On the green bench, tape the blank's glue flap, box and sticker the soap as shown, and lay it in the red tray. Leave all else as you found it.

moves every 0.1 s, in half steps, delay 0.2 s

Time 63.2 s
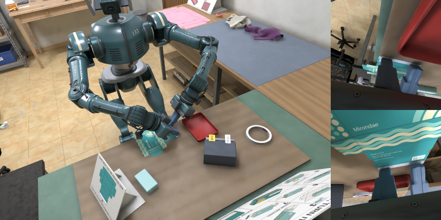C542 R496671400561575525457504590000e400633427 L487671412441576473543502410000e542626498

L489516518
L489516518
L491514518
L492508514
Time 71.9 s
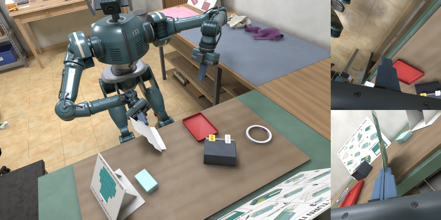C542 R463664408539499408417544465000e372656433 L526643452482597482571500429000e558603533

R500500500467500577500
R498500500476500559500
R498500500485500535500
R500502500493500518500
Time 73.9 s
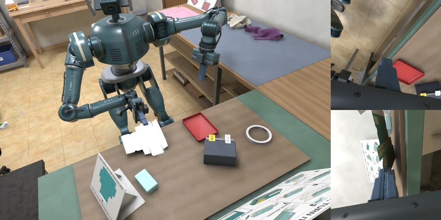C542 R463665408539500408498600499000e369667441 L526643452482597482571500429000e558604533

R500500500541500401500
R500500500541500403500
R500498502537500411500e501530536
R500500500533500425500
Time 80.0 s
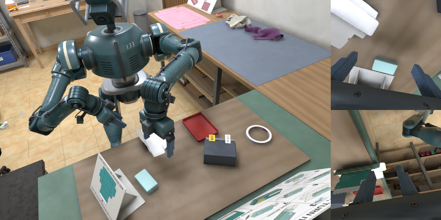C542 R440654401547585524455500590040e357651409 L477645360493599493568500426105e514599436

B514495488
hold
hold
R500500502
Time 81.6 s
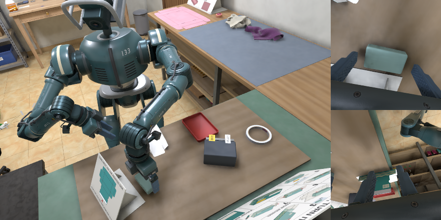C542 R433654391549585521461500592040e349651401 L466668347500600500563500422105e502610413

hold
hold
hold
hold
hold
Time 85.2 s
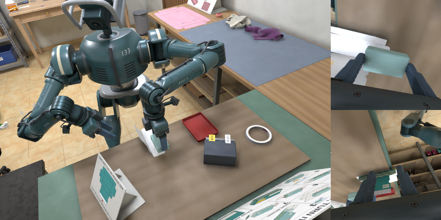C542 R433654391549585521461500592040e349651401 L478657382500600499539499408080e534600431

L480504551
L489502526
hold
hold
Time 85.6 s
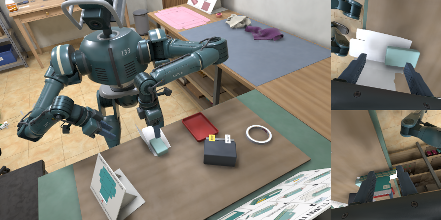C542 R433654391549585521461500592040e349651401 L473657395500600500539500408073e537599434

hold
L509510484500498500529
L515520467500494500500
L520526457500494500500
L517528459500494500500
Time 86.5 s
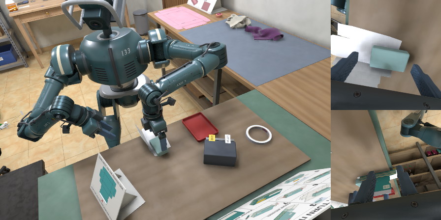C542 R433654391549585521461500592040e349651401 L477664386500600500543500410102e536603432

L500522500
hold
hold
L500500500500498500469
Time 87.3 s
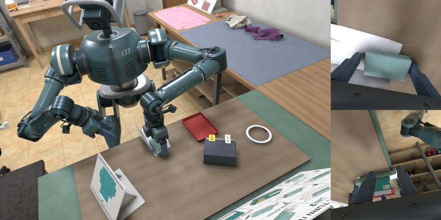C542 R433654391549585521461500592040e349651401 L477671386500600500544500410088e536607431

hold
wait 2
L500482500500500500490e498482502
L498466504e502478506
L487460522500504500500e504480508
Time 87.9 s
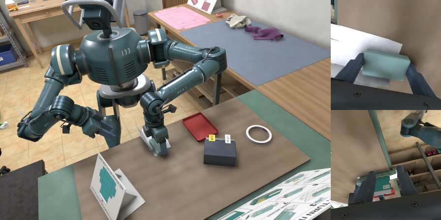C542 R433654391549585521461500592040e349651401 L477671386500600500544500410079e536607431

L479470539500506500500e504482508
L474478547500506500500
L476486543500504500500
L485494527
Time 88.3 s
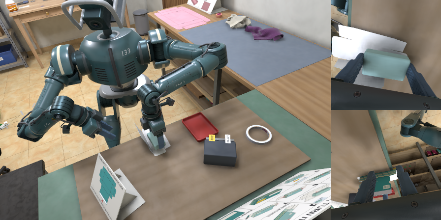C542 R433654391549585521461500592040e349651401 L475664390500600500542500409079e537602432

L494498510500502500500
hold
L500500500
hold
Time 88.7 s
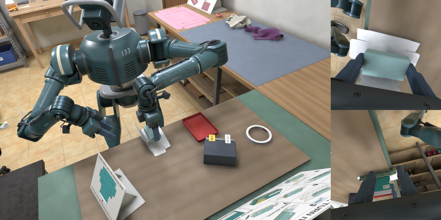C542 R433654391549585521461500592040e349651401 L472662396500600500540500408079e537601433

hold
hold
L500500498
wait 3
L496518502
L494536502
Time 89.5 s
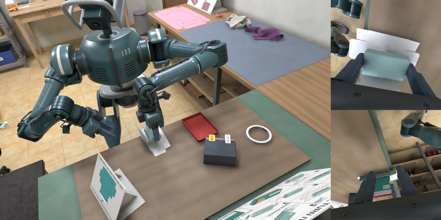C542 R433654391549585521461500592040e349651401 L472662396500600500540500408079e537601433

L496540502
L498530502
L500520500
L500512500
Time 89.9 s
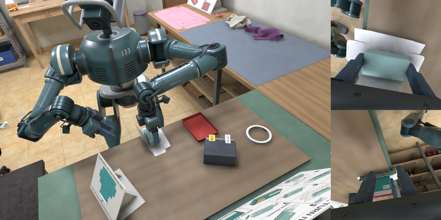C542 R433654391549585521461500592040e349651401 L471668396500600500540500408079e536604431

L500506500
hold
hold
L500500500
hold
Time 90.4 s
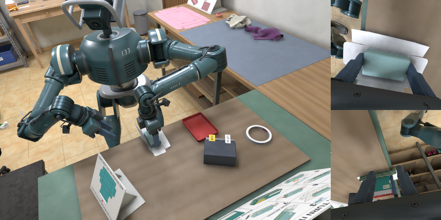C542 R433654391549585521461500592040e349651401 L471671396500600500540500408079e536605431

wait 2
R510504500500500498500 L500500500500500500517
R520510499502500496500
R532518497502500496500
R540522495502500494500 L504500500
R548524498502500492500 L520496509
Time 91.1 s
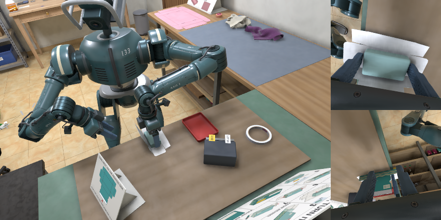C542 R435655391550584521460500592040e350652401 L471671396500600500540500408091e536605431

R550526496504500492500 L541492517
R552526498504500492500 L561494526
R552526496502500492500 L571500531
R546522498502500492500 L553510524
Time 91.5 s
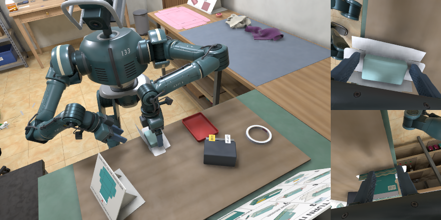C542 R444660390554581523460500592040e356655401 L475670398500600500540500408096e540605434

R538518497502500494500 L528518513
R526516497502500494500 L508520504
R520510497 L502516500
R510504500
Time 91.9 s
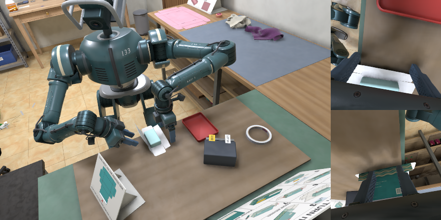C542 R454665389558578525460500592040e362658401 L486672402500600500540500408096e548608444

L500508500
hold
hold
hold
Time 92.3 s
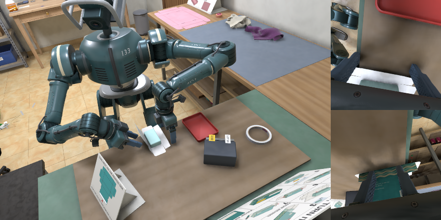C542 R457667389559577526460500592040e364659402 L486673402500600500540500408096e548608444

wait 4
L498502500498500500462
L496498500
hold
hold
L498498498
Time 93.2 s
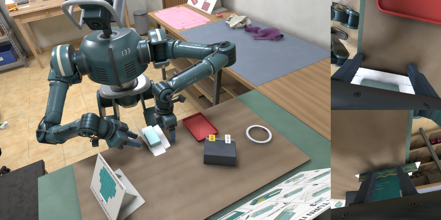C542 R457667389559577526460500592040e364659401 L486673402500600500540500408082e548608444

L496498498
R498500500 L494500498
hold
L496500498
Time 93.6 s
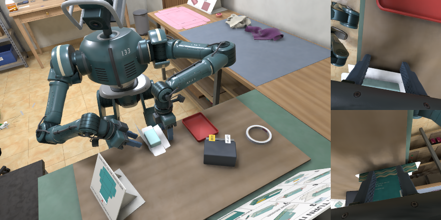C542 R457666389559577526460500592040e364659401 L485673402500600500540500408058e548608443

L496498498e492490494
L494496498e492488494
L496494498e498494498
L496492498
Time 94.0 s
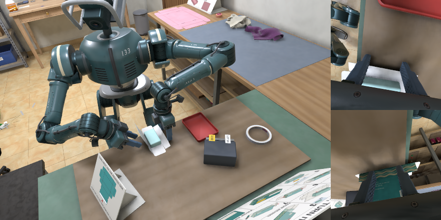C542 R456666389559577526460500592040e363659402 L484672402500600500540500408058e547607442

L496492498
L494490498500500502500
L494490498498500508500
L492492496493500516500
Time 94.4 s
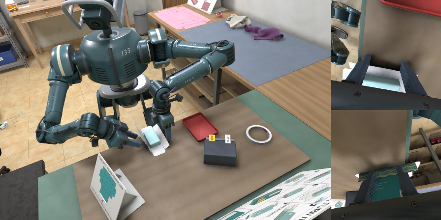C542 R456666389559577526460500592040e363659402 L483671401500600500540500408058e546606442

L490496496489500524500
L488496494487500528500
L488498496487500528500
L492498496491500518500
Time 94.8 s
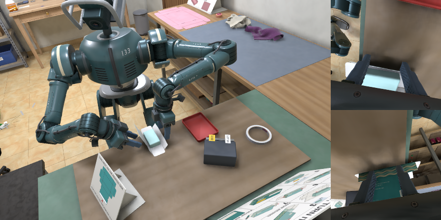C542 R456667389559577526460500592040e363659402 L481669401487599494540500408058e549608445

L498500500496500508500
L508502504496500510500
L518504509493500518500
R502500500 L528500513491500522500
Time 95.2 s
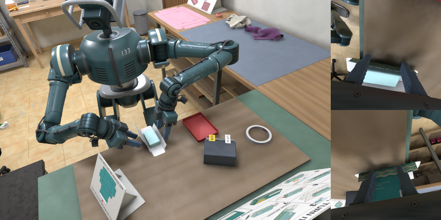C542 R456667389559577526460500592040e363659402 L480669400475596489540499408058e553611451

L530498513491500520500
L522498509494500512500
hold
hold
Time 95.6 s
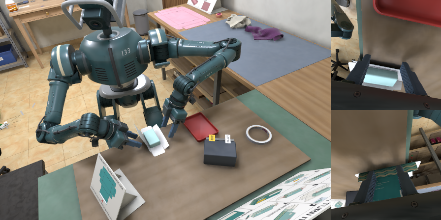C542 R457666389559577526460500592040e363659402 L485669402462591483540500408058e559615464

hold
R500500500500500500526 L496508498506500486500
L492516494513500474500
L490514494511500476500
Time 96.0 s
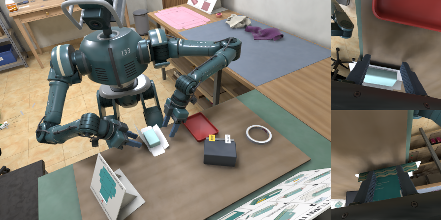C542 R457667389559577526460500592040e363659402 L486669403462591483540500408058e560615466

L492510496507500484500
L492504498
L490500496500500500500
L492496496496500510500e502494508
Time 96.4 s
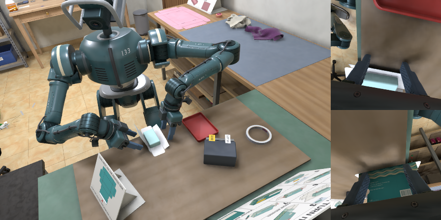C542 R457667389559577526460500592066e363659402 L484672402476597490539500408058e556613455

R502502500 L490492496493500518500e511504522
R510510504502500496500 L490492496489500522500e515510533
R520520507502500494500 L486494496489500526500e515518533
R522520507 L484496493489500526500e513522530
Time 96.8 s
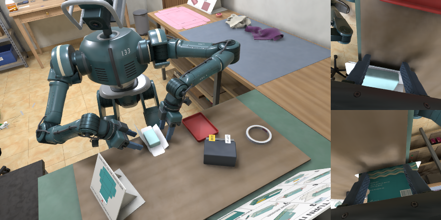C542 R457667389559576526460500592066e364659401 L482670401468594486540500408058e556613456

R522510507500500498500 L486496492489500526500e511512530
R520508509 L486500494489500524500e511516526
R516502507 L488498494491500520500e507512520
R510498504 Le504506510
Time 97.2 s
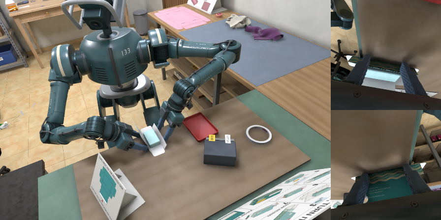C542 R461670390561575527460500592066e366662403 L479670399452585479540500408058e559616463

L498500500
R500500500
hold
hold
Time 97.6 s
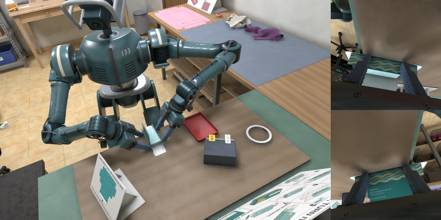C542 R463670391561575527460500592066e367662403 L478670399446581477540500408058e559618465

L502500500498500502540
L504500502498498504540
L504500502498498504540
L502500502498500504540
L500500500498502504533
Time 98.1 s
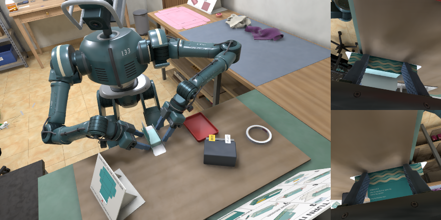C542 R463670391561575527460500592066e367662403 L478670399445580476540500408068e560618466

L500500500500500502500
hold
L498498500
L492498498498500504500
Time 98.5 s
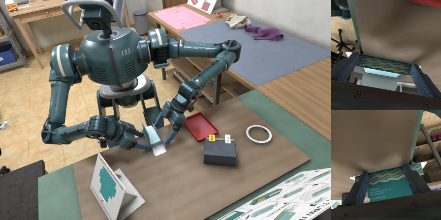C542 R463670391561575527460500592066e367662403 L478670399443579475540500408104e560619468

L488498494496500508500
L486500494496500508500
L488500494498500508500
hold
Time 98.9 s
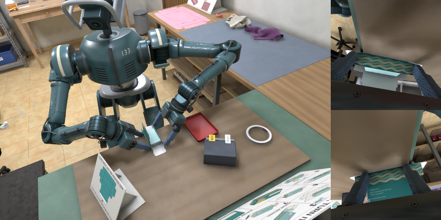C542 R463670391561575527460500592066e367662403 L477669399442577474540500409110e560619468

hold
hold
hold
R500500500500500500540 L500502500500500500466
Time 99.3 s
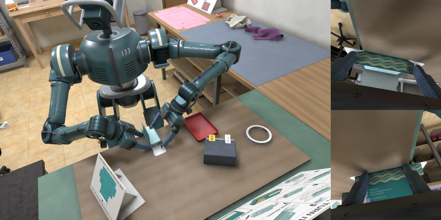C542 R463670391561575526460500592066e367662403 L475669398439574473540500409110e560620467

hold
hold
hold
hold
hold
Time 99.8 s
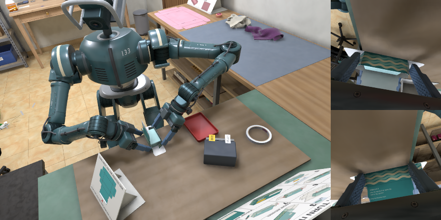C542 R463670391561575526460500592088e367662403 L475669398439574473540500409091e560620467

R498500500
hold
hold
hold
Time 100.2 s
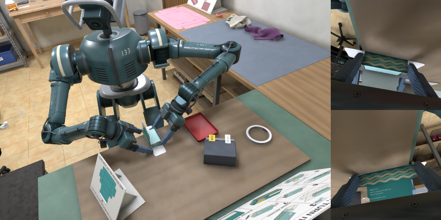C542 R463670391561575526460500592106e367662403 L475669398439574473540500409084e560620467

R504500500
R508500502
R510500504
R508502504
hold
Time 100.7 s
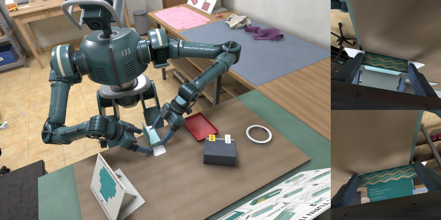C542 R464670391561575527460500592106e368662403 L475669398439574473540500409084e560620467

R502500500
hold
hold
hold
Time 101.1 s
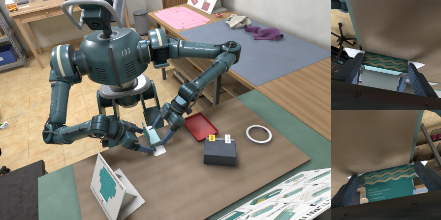C542 R465670392561575527460500592106e369662403 L475669398439574473540500409084e560620467

R500500500500500498469
hold
R500500500500500500500
hold
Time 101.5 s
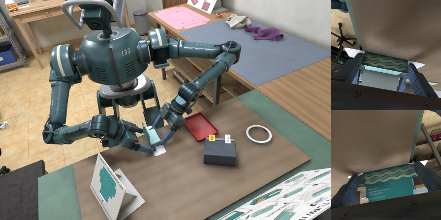C542 R465670392561574527460500592102e369662403 L475669398439574473540500409084e560620467

hold
hold
hold
hold
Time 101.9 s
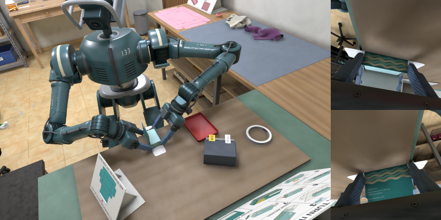C542 R465670392561574527460500592084e368662403 L475669398439574473541500409084e560620467

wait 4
R500500500500500500526 L500500502500500500512
hold
hold
hold
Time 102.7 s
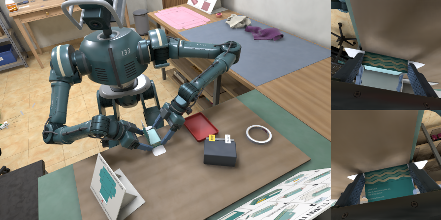C542 R465670392561574527460500592089e369662403 L475669398439574473541500409086e560620467

hold
hold
hold
hold
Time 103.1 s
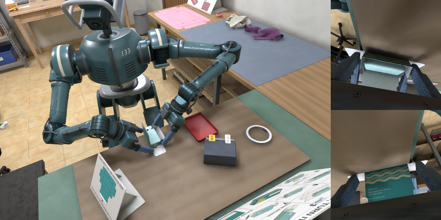C542 R465670392561574527460500592110e369662403 L475669398439574473541500409096e560620467

R496500498 L502488500502500494500
R490496496 L508468502507500484500
R482492491500500502500 L510454502513492478500
R476490489498500504500 L506452500519476477500
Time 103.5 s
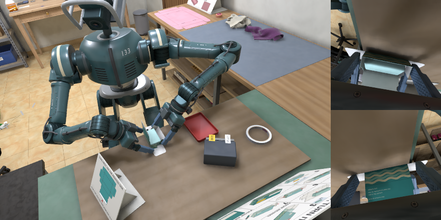C542 R465670392561574527460500592110e368662403 L476669398440575474541500409096e560620467

R470490489 L496452496527456477500
R464490489500500502500 L490450494535434477500e466436433
R460490489 L488448492539420475500
R456492492 L486448494539416475500
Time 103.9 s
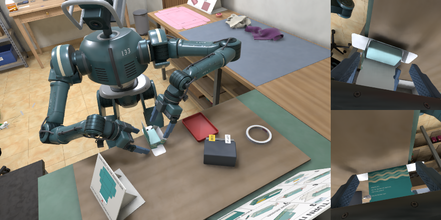C542 R460668390560576526460500592110e365661402 L477659398458587476556504417096e557612460

R456494496 L484456493537412479500
R460496497500500498500 L482474493531408485500e440444444
R466496499502500496500 L482488493524408491500e447454458
R470496499 L482494495520414493500
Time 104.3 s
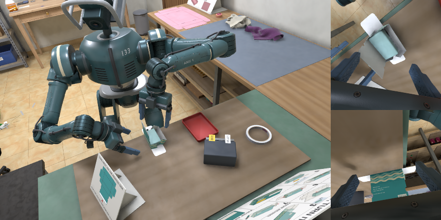C542 R451667388560576526460500592110e358660403 L474648396486598486594508466096e546597444

R476496499 L484496497516428495500
R482498499 L488498498512448496500
R490500500 L494498498506470498500
R496500500 L496500500502488500500
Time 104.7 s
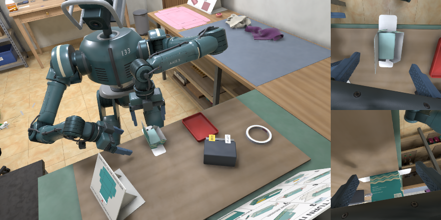C542 R444666388561574526460500592110e353660405 L470646396499600497596502527096e535590436

L498500500
L500500500500500500500
hold
L492506496500500500460
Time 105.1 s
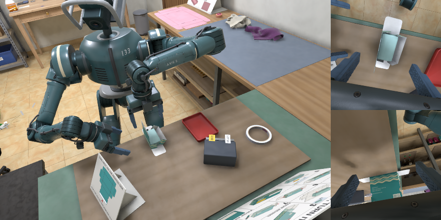C542 R443666388561575527460500592110e352660405 L469646395500600500592500540096e534589435

L478516491500500500460
L474524489500500500460
L482528493500502500460
L492522498500502500460
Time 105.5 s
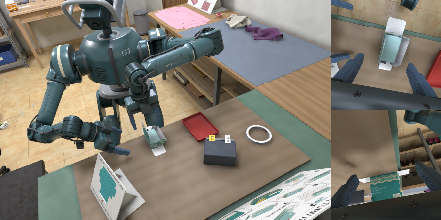C542 R443666388561575527460500592110e352660405 L466648394500600500592500540078e532590433

L498512500500500500460
L500502500500500500460
L500500500500500500460
L500500500500500500462
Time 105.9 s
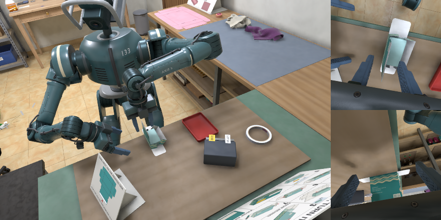C542 R443666388561575527460500592110e352660405 L465652394500600500592500540042e530591431

hold
hold
hold
hold
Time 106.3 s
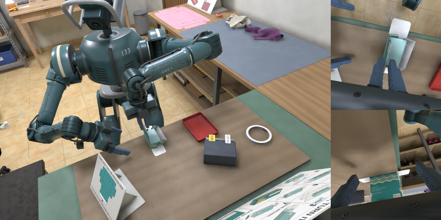C542 R443666388561575527460500592110e352660405 L465652394500600500592500540006e530592431

hold
L498500498502500492500e484488493
L496500498509500480500e457480478
L490500496511500472500
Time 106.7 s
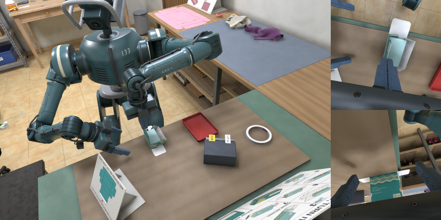C542 R443666388561575527460500592110e352660405 L465652394501600500592499540000e530592431

L484502493511500476500
L480504491507500484500
L476506489502500496500
L478508491496500510500
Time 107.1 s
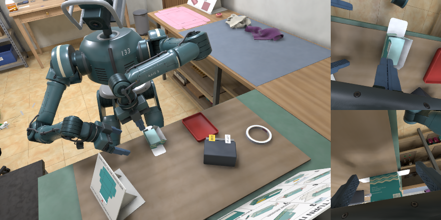C542 R443666388561575527460500592110e352660405 L462652392517598508590481539000e519588425

L486508494487500528500
L494506496485500535500
L496506498485500533500
L496504498489500524500
